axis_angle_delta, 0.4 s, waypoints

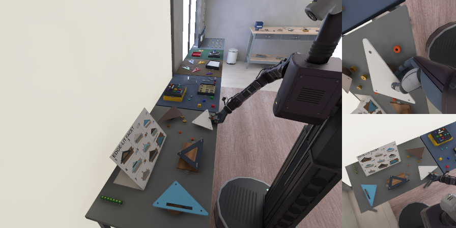R 423 -176 786, 76 64 -11, -8 -7 -99, 16, tips 12 25 105, 19 54 105, 6 53 106, -8 34 55, -18 33 50. Base. Camera 248 752 1501, 37 -72 -59, -90 -43 -3

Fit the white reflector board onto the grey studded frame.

position: 0.2 -0.1 0.0; rotation: 0.09 0.16 0.98 1.3; gripper: 1.3; thumb: 0.0 0.3 0.0; index: 0.0 -0.2 0.0; middle: 0.0 -0.3 0.0; ring: 0.0 0.0 0.0; little: 0.0 0.0 0.0
